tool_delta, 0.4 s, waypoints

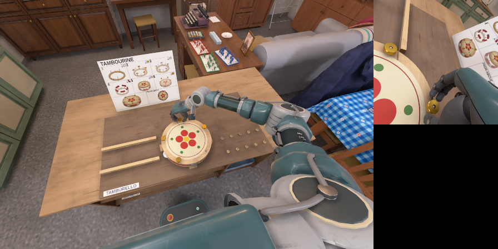R -41 643 441, 1 100 0, -97 1 24, 30, tips 15 24 124, 23 70 126, 6 69 125, -10 40 65, -22 39 59. Base. Camera 722, 0 84 54, 100 0 0

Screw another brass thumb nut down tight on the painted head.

R500501499500500413499t500501500i500500500m500500500r500500500l500500500 B500500501
